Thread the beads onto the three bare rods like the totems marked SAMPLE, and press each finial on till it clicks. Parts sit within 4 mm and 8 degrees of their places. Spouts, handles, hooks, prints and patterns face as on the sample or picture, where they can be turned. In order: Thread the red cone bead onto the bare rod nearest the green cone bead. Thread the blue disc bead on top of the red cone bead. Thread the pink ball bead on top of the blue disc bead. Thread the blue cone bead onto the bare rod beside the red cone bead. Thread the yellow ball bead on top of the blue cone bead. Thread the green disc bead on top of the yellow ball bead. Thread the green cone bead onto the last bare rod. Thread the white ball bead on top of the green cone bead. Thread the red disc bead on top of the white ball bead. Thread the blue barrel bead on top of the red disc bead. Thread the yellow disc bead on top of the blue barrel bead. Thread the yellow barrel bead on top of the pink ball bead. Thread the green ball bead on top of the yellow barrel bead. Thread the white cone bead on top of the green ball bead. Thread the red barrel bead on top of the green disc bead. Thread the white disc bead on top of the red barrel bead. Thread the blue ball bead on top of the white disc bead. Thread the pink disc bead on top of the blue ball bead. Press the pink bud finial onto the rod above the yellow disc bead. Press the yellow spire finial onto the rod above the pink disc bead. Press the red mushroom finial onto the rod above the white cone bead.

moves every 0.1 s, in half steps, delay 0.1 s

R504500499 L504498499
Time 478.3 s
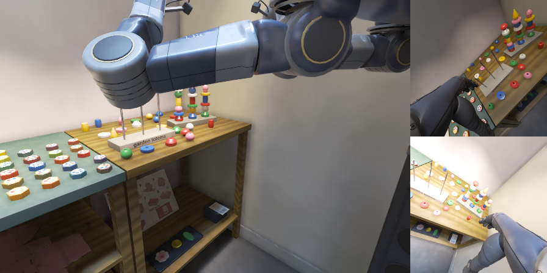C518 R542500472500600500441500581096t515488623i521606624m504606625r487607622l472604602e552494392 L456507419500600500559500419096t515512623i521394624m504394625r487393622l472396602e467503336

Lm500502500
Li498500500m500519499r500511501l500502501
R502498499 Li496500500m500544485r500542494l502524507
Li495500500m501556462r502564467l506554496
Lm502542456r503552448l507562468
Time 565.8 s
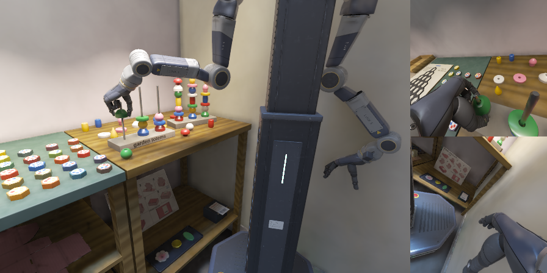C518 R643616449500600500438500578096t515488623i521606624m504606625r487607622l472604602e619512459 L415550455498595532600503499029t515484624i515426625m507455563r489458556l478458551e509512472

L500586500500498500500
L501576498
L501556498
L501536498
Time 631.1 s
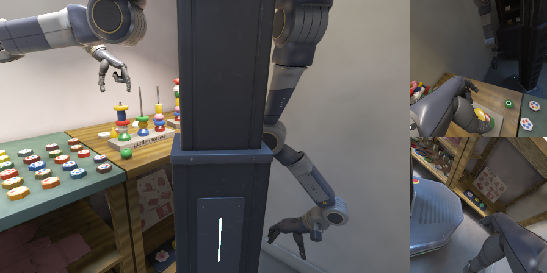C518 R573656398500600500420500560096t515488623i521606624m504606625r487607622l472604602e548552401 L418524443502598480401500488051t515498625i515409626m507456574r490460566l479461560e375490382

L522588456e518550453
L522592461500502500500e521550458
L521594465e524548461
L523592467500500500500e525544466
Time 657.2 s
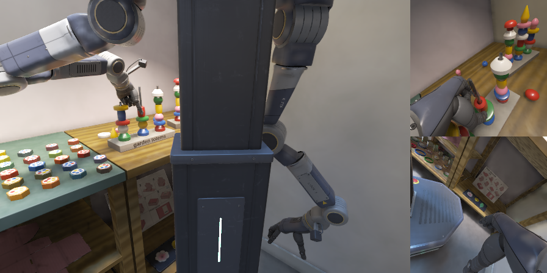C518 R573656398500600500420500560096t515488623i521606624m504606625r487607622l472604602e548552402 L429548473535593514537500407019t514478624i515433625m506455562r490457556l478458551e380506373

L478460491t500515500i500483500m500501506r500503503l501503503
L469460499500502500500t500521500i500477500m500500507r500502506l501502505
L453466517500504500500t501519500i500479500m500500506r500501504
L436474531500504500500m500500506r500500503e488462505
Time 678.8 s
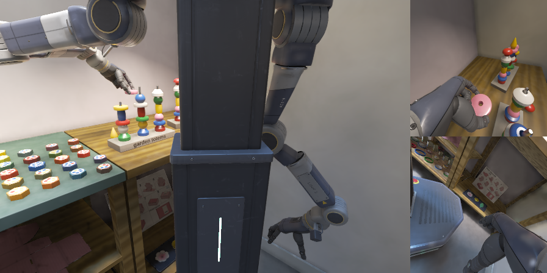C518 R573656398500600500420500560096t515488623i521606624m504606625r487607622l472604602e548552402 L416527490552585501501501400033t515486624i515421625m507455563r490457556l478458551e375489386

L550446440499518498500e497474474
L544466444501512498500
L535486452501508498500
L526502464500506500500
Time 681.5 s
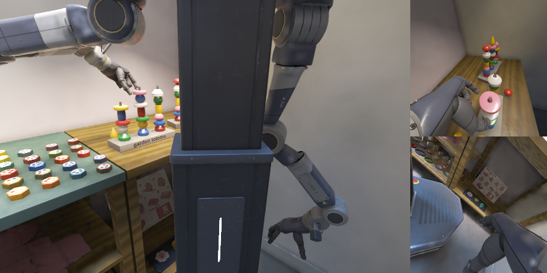C518 R573656398500600500420500560096t515488623i521606624m504606625r487607622l472604602e548551402 L422528474551586495491500400044t515493624i515413626m507456566r490458558l478459552e376491375

L447534549500478513500m500500506r500500504
L452542561500474515500m500501505r500500504l500500503
L454546568499472516500r500500502l500500502
L457546573499470516500r500500502e496482560
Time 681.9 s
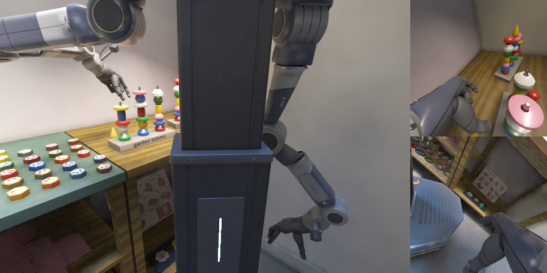C518 R573656398500600500420500560096t515488623i521606624m504606625r487607622l472604602e548551401 L410536486542591503508499400047t515496624i515411625m507457573r490459563l478460557e375489380

L458544575499470516500e500480569
L460538576497470516500m500500501r500500501l501500501e505480579
L459532579497472516500r500501501e511486581
L456524583497472516500e518492585
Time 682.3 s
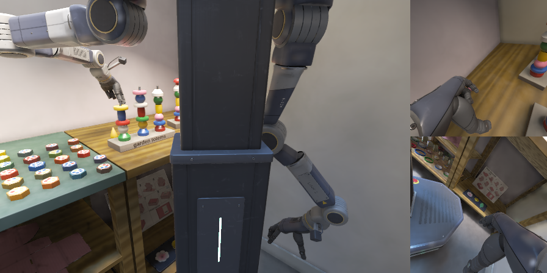C518 R573656399500600500420500560096t515488623i521606624m504606625r487607622l472604602e548552402 L400546503530595508530499405047t515496624i515411625m507457574r490459565l478460559e375486395

L455516585496474513500r500501501l500501501e525490589
L454508582496478511500
L456506576497482510500
L464518564
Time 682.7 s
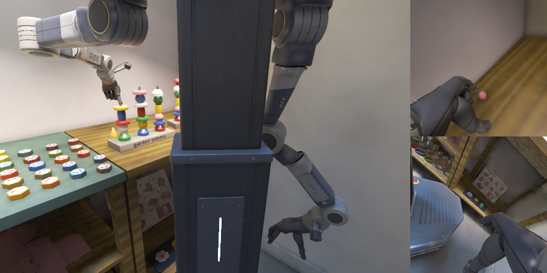C518 R573656399500600500420500560096t515488623i521606624m504606625r487607622l472604602e548552402 L389550522520597510546499411047t515496624i515411625m507457574r490460566l478461560e380484414

L473532553501496502500
L479550542
L486562533
L491556522
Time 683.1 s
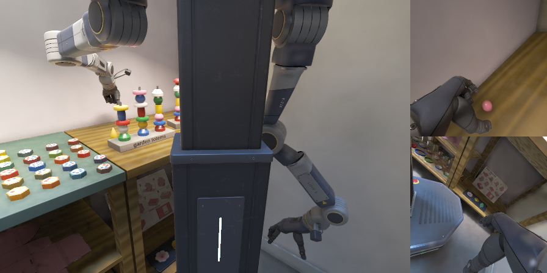C518 R573656398500600500420500560096t515488623i521606624m504606625r487607622l472604602e548552402 L383559533519598510549500413047t515496624i515411625m506457574r490460566l478461560e388491426

L494540513
L498518506
hold
hold
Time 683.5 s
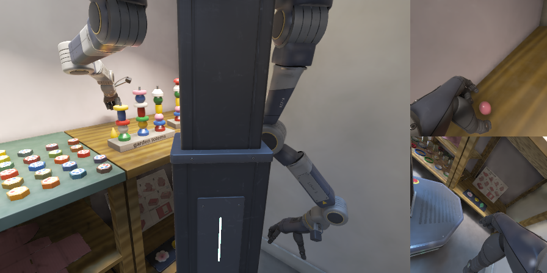C518 R573656398500600500420500560096t515488623i521606624m504606625r487607622l472604602e548552402 L382566536518598510549500413047t515496624i515411625m507457574r490460566l478461560e394497431

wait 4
L502496499
hold
hold
hold
L499516498t500491500i500508500
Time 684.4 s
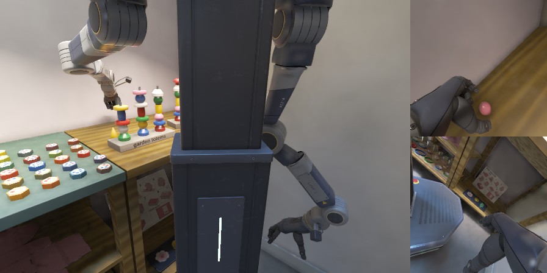C518 R573656398500600500420500560096t515488623i521606624m504606625r487607622l472604602e548552402 L382566536518598510549500413047t515496624i515411625m506457574r490460566l478461560e394497432

L498534499t500488500i500512500e518512516
L500536500t500488500i500512500e520514517
L500524500499500502500t500490500i500512500e518516510
L503516497t500491500i500512500e512512508
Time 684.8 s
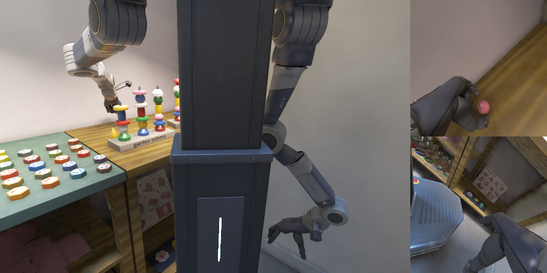C518 R573656398500600500420500560096t515488623i521606624m504606625r487607622l472604602e548552402 L381572536518598510549500413032t515486624i515422625m506457574r490460566l478461560e397499433

L503508497t500491500i500512500
L501502496500500500500t500491500i500506500
Lt500496500i500502500
Lt501486496i502517495m500500498r500500499l501499499
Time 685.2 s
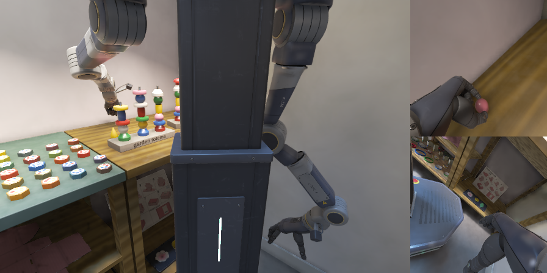C518 R573656398500600500420500560096t515488623i521606624m504606625r487607622l472604602e548551401 L381574536518598510548500413018t515477625i515432626m507457574r490460566l478461560e399501434

Lt503470489i506533486m500500497r500500497l501500497
Lt504459481i508542477m500500497
Li508540478m500500497r500500497l501500497
Lt505457480i509541477m500500497r500500497l501499497
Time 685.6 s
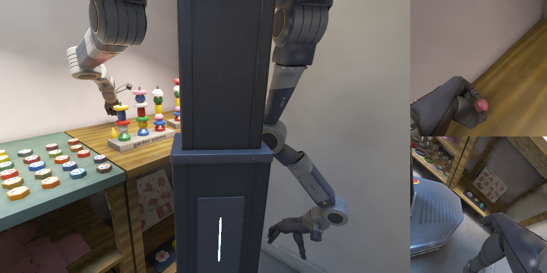C518 R573656398500600500420500560096t515488623i521606624m504606625r487607622l472604602e548551401 L381574536518598510549500413015t515476624i515435625m507457572r490460564l479461557e399501434

Lm500500497
L501496498t505458481i508542477m500500497r500500497l500500498
L502480499t504460482i508541478m500500497r500499497l500500498
L504460495500504500500t504462483i508540480m500500497l500500498
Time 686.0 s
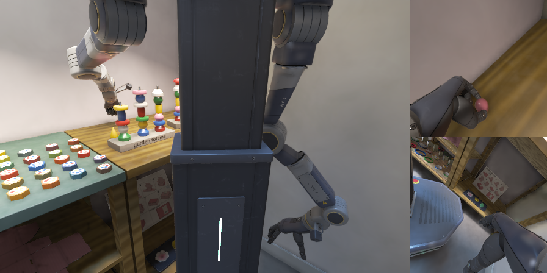C518 R573656398500600500420500560096t515488623i521606624m504606625r487607622l472604602e548551401 L381574536518598510549500413014t515474624i515434625m507457568r490460561l479460554e399501434

L507436483500514500500t504463484i508539481m500500497r500499498l500499498
L513420471500522500500i507538481m500500497r500499498
L521418452502530501500t503464485i507538482m500499498l500499499e447466442
L530424436502536501500t503465486i507537483r500499499l500499499e447472434
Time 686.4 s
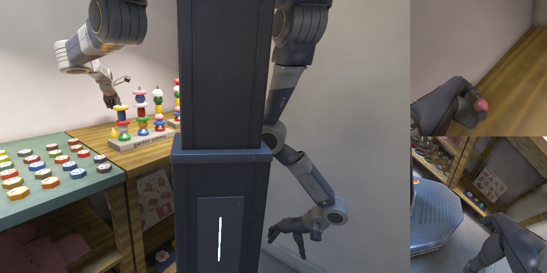C518 R573656399500600500420500560096t515488623i521606624m504606625r487607622l472604602e548551401 L382563533519598508540500409015t515475624i515434625m507457565r490459558l479460552e391496428

L532432428500540500500e456478432
L534438431499540498500
L533446433499538498500t503467487i506536484m500499499r499499499
L533450433501540498500i506535484
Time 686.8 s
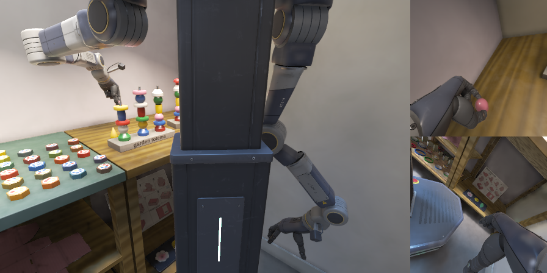C518 R573656398500600500420500560096t515488623i521606624m504606625r487607622l472604602e548552402 L388548519520598503514500401015t515475624i515434626m507456563r490458557l478459551e381491413

L531452432500540500500t503468488i506534485
L529454433500540500500t503469488e487492460
L531458434499540498500t503470489i506533486e490492464
L533460433499538498500i506532486e492494466
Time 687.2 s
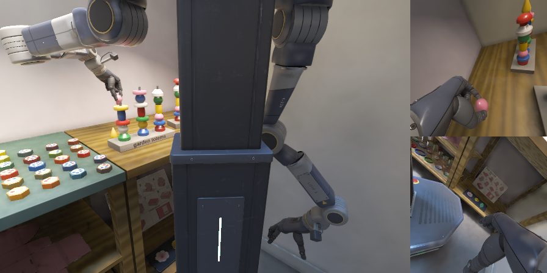C518 R573656398500600500420500560096t515488623i521606624m504606625r487607622l472604602e548552402 L395538504519598497485500401016t515475624i515434626m507455562r490457556l478459551e377490402

L534462431500538500500t503471490i506531487e493496469
L532464428500540500500e493494467
L534466424499540498500
L536466423499540498500
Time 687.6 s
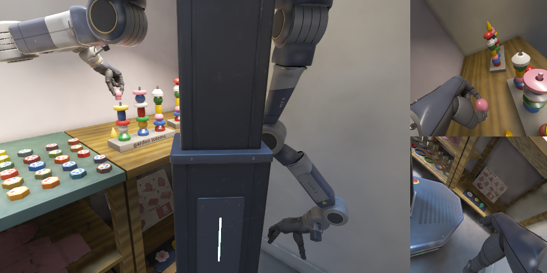C518 R573656398500600500420500560096t515488623i521606624m504606625r487607622l472604602e548552402 L401531489518598492457500410016t515475624i515434626m507455562r490457556l478459551e375488394

L539468420500540500500t503469489i506532486
L541474414500538500500t503468488i506533485e498496460
L544482411499536498500e500498460
L545488413499534498500e502504461
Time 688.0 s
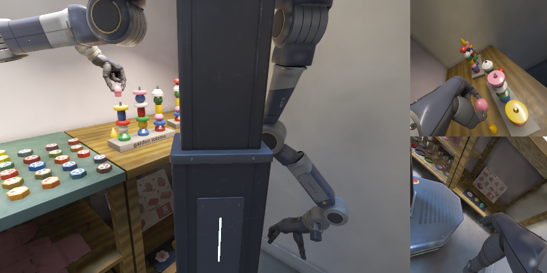C518 R573656398500600500420500560096t515488623i521606624m504606625r487607622l472604602e548552402 L408524471514598487433500426016t515475624i515434626m507455562r490457556l478459551e375488385

L539496434498524499500t504466487i506535484e502506471
L528502456498514499500t504465486i505536483e503508478
L515502477500508500500i506536483
hold
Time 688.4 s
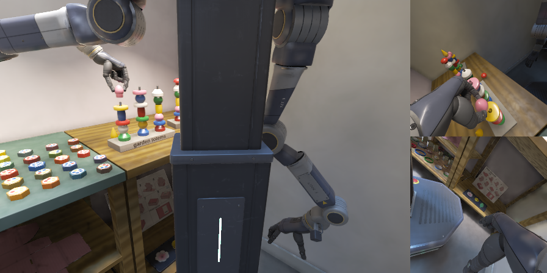C518 R573656398500600500420500560096t515488623i521606624m504606625r487607622l472604602e548552402 L416524457512598484421500439016t515475624i515434625m507455562r490457556l478459551e375489378

hold
L502498499499500498500t504466487i506535484
hold
L503498497500500500500
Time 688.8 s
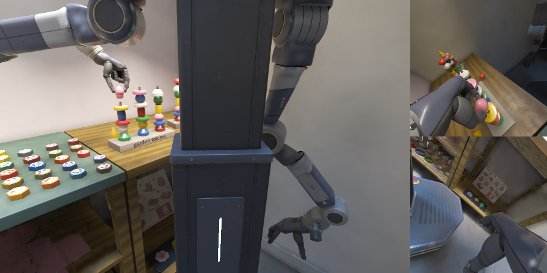C518 R573656398500600500420500560096t515488623i521606624m504606625r487607622l472604602e548552402 L416524456512598483420500441016t515475624i515434626m507455562r490457556l478459551e375490378

hold
L501500498
L500508500t505467488i506534485
L500520500498500501500
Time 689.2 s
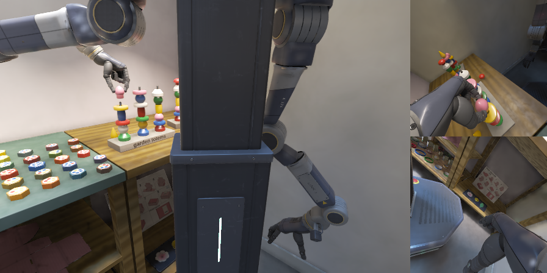C518 R573656398500600500420500560096t515488623i521606624m504606625r487607622l472604602e548552402 L416524456512598483420500441016t515475624i516434626m507455562r490457556l478459551e375490377

L500524500
L500522500
L502512499t502468488i506533485
L503502497
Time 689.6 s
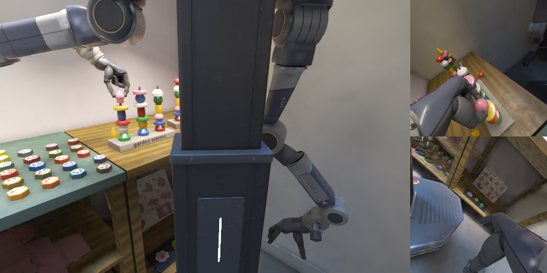C518 R573656398500600500420500560096t515488623i521606624m504606625r487607622l472604602e548552402 L416529456512598482420499441016t516475624i515435625m507455562r490457556l478459551e376493378

hold
hold
L502506499t504467487
L502516499e501502498
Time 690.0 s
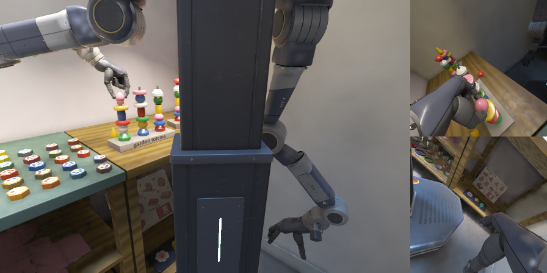C518 R573656398500600500420500560096t515488623i521606624m504606625r487607622l472604602e548552402 L416530456512598482420499441016t515475624i516435626m507455562r490457556l478459551e376493378

L501520498
L501524496t504465486i505535483
L501526498t504462485i506537482
L501528496t505458482i507540479
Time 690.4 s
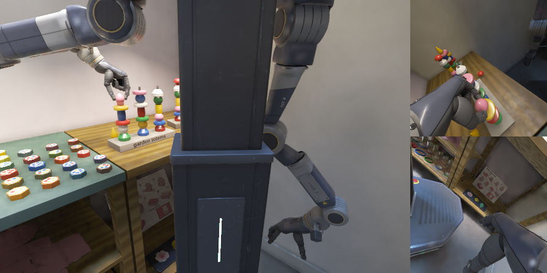C518 R573656398500600500420500560096t515488623i521606624m504606625r487607622l472604602e548551402 L416532456512598483420500440017t515476624i516435625m507455562r490457556l478459551e376493378

L501528496t505457481i507540478
L501528498
Lt505457481i508541478
hold
L501526498
